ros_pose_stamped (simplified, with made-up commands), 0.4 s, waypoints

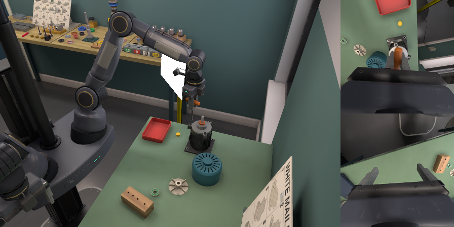R 318 -289 1082, 0 0 -100, 0 100 0, 110. L 443 422 1050, 0 0 -100, 9 100 0, 15. Camera 841 -414 1751, -41 66 -63, 85 52 0
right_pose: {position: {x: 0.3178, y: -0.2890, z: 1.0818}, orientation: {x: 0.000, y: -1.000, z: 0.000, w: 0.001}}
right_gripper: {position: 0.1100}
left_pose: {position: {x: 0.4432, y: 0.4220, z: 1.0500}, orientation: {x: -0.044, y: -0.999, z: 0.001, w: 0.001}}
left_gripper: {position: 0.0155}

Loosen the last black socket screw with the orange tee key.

right_pose: {position: {x: 0.3178, y: -0.2888, z: 1.0817}, orientation: {x: 0.000, y: -1.000, z: 0.000, w: 0.001}}
left_pose: {position: {x: 0.4443, y: 0.4151, z: 1.0504}, orientation: {x: -0.500, y: -0.866, z: 0.002, w: 0.002}}
left_gripper: {position: 0.0000}
